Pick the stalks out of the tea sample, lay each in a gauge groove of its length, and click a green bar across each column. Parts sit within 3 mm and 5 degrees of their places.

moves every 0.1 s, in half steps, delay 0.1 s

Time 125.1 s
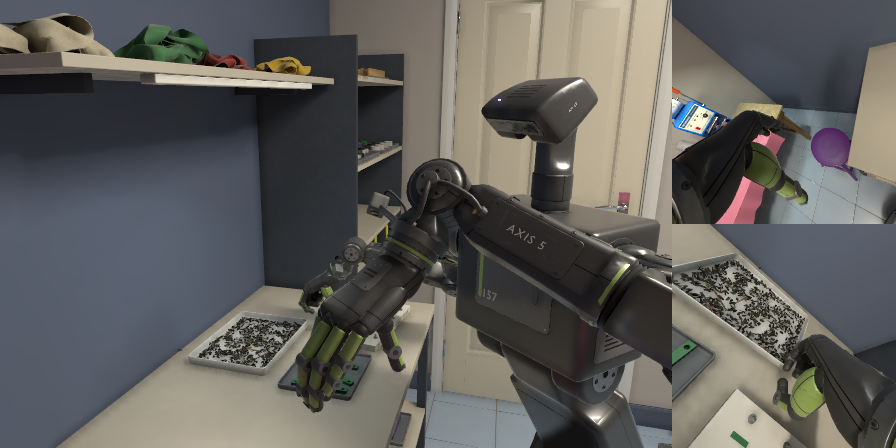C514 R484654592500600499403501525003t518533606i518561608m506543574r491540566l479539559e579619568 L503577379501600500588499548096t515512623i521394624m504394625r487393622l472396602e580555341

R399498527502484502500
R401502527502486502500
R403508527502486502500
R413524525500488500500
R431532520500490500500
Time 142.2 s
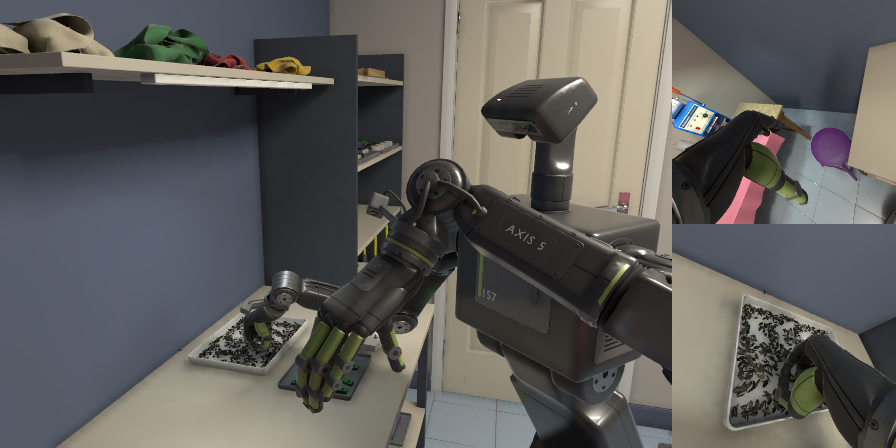C514 R449661554500600500430500571000t518538606i519552608m507544566r490542559l479541553e539634549 L503577378501600500588499548096t515512623i521394624m504394625r487393622l472396602e580555341

R541462527502496500500
R563462546502494500500
R582472558500492500500e577490540
R592484563498492500500
R594492563500492500500
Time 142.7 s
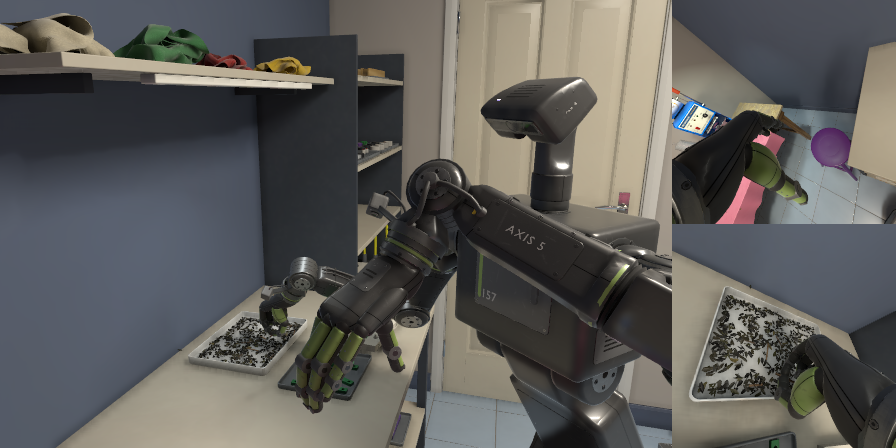C514 R461654563500600500427500568000t518538606i519552608m507544566r490542559l479541553e551632556 L503577379501600500588499548096t515512623i521394624m504394625r487393622l472396602e580555341

R592498563500492500500
R590498563500492498500
R592498565500492498500
R594500565502492500500
R594500565502492500500
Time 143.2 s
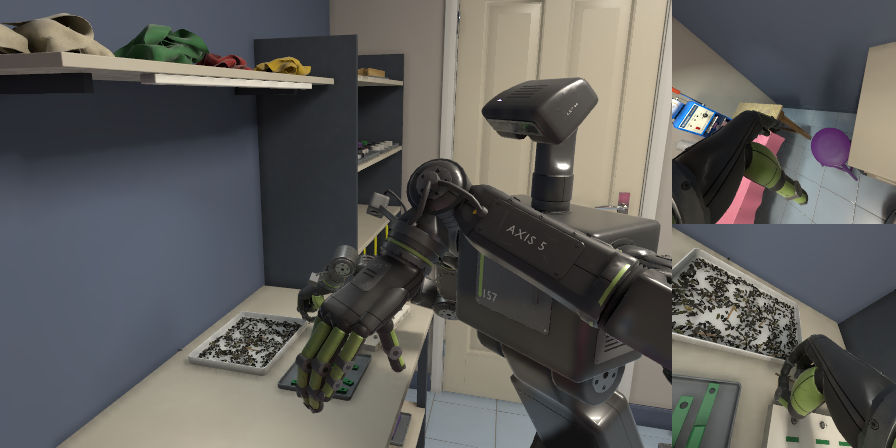C514 R486654580501600500421501562000t518538606i519552608m507544566r490542559l479541553e577629558 L503577378501600500588499548096t515512623i521394624m504394625r487393622l472396602e580555341

R594498563500492500500e586462495
R592498563500492500500
R592498563500492500500
R592500565500492500500
R592500565500492500500e547478481
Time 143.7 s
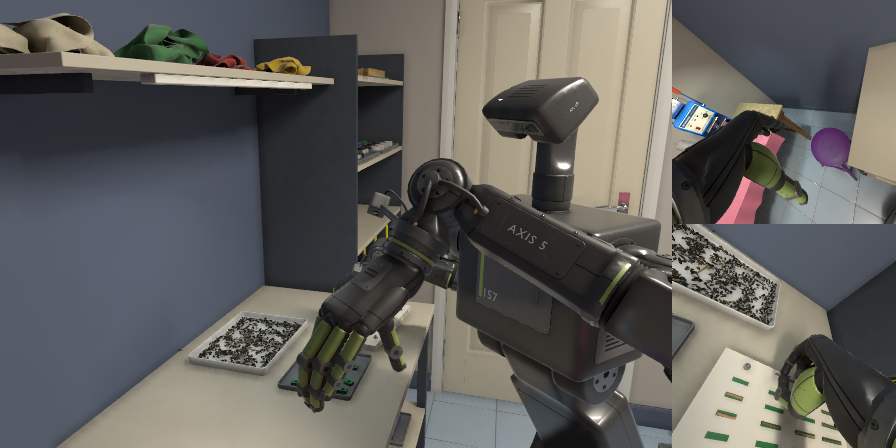C514 R510654598500600500417500555000t518538606i519552608m507544566r490542559l479541553e600620556 L503577379501600500588499548096t515512623i521394624m504394625r487393622l472396602e580555341

R592500563500492500500e523508471
R590502561500492500500e511514474
R586510560500492500500e503512482
R578520552502492498500e498510488
R553532534502494498500e496512492
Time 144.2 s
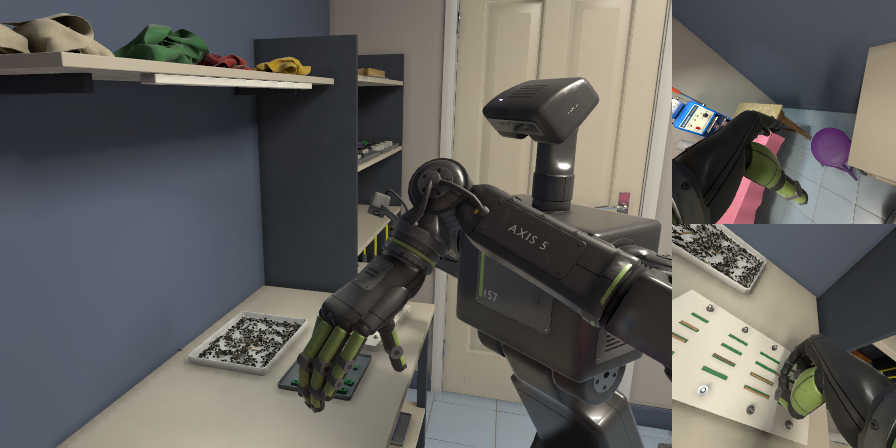C514 R535654615500600500413500549000t518538606i519552608m507544566r490542559l479541553e607619551 L504577379501600500588499548096t515512623i521394624m504394625r487393622l472396602e580555341

R524534515
R508522506
R502506500
hold
hold
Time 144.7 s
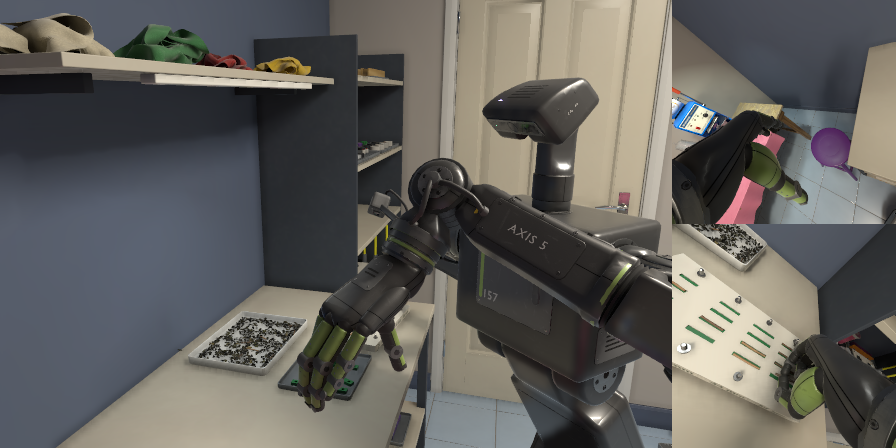C514 R542661621500600500411500546000t518538606i519552608m507544566r490542559l479541553e606621549 L504577379501600500588499548096t515512623i521394624m504394625r487393622l472396602e580555341

R500498498
hold
R498498498
hold
R498498498
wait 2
R500504498498500500500
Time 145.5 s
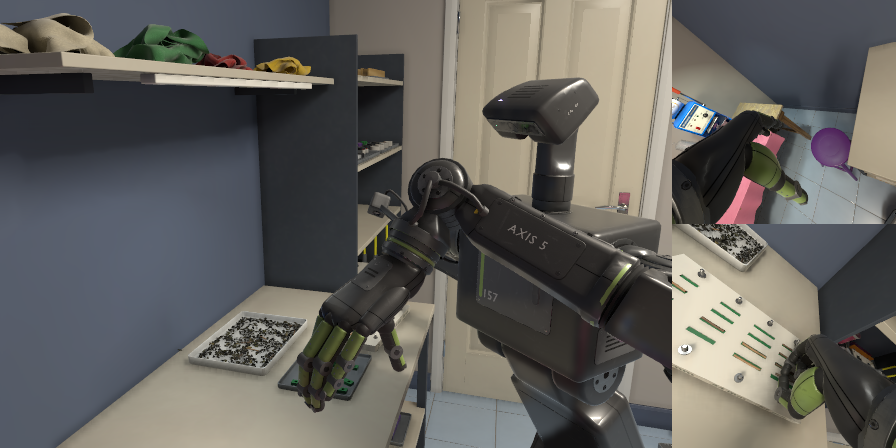C514 R542661620500600501411500546000t518538606i519552608m507544566r490542559l479541553e606621549 L503577379501600500588499548096t515512623i521394624m504394625r487393622l472396602e580555341

R502512496498502500500
R502512496
R502510498
R498504498
R498502496
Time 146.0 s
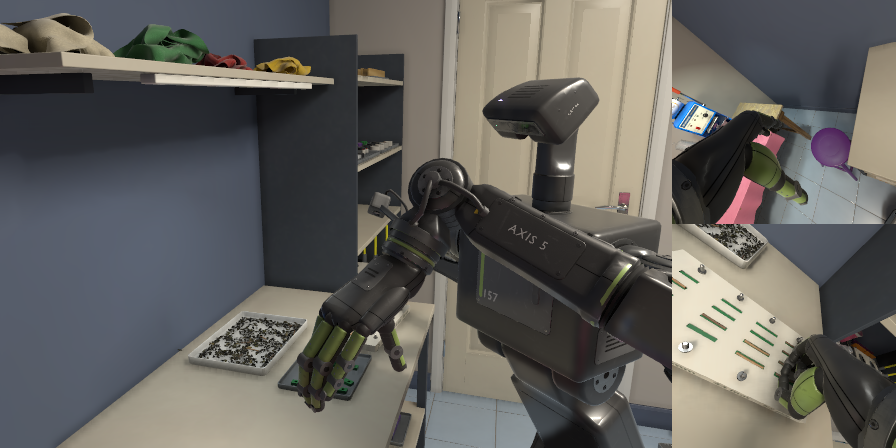C514 R542663620500600500412500547000t518538606i519552608m507544566r490542559l479541553e605622549 L504577379501600500588499548096t515512623i521394624m504394625r487393622l472396602e580555341

Rt500502499i500499499m500500502r499500501l500500501
Rt500498500i499504500m500499505r500498503l501499504
Rt500496500i499508500m499501505r500499506l500499503
Rt500495501i499508501m499502504
Ri499508501m500500502r500501503l500500502
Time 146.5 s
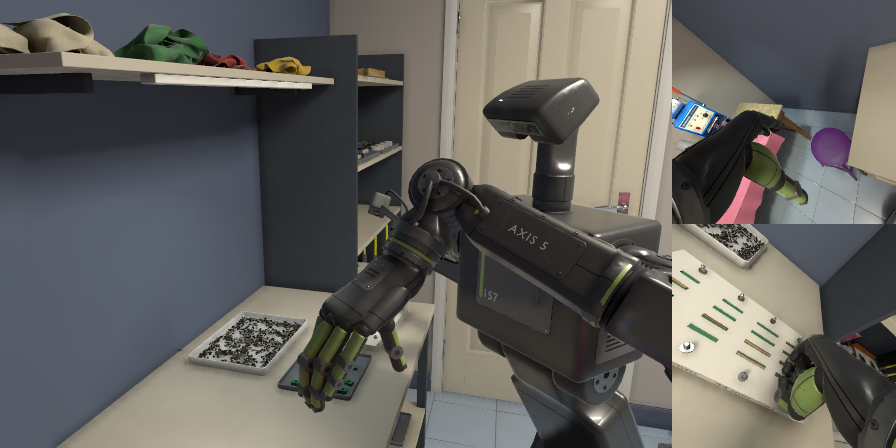C514 R542664620500600500412500547000t518536606i519556607m506544570r490540563l479540556e605622548 L504577379501600500588499548096t515512623i521394624m504394625r487393622l472396602e580555341

Ri499506501m500500502r500500502
Ri499506501
Ri499504502m500500501l500500501
R500494500m500499501l500500501
R502486504t500499500
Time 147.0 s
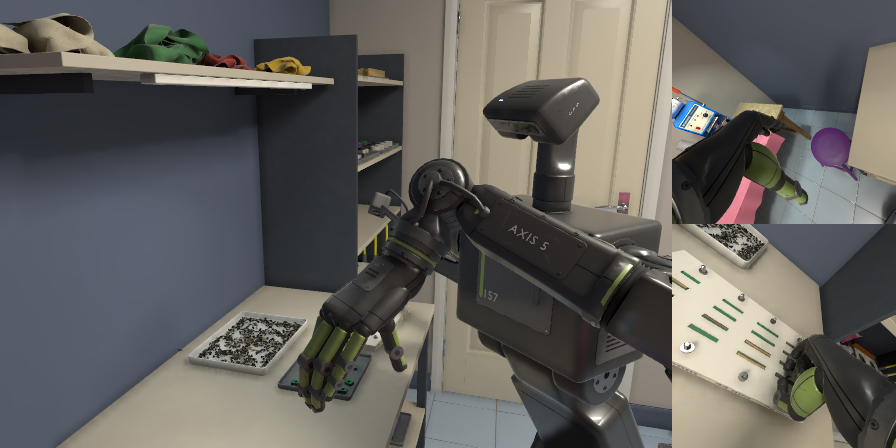C514 R542663620500600500412500547004t518534607i518562607m506545573r490540566l479540558e605622548 L504577378501600500588499548096t515512623i521394624m504394625r487393622l472396602e580555341

R511474524m500499501
R521466541i500499500l500499501
R519474529i500497500
R506490510i500497499
Rt500501500
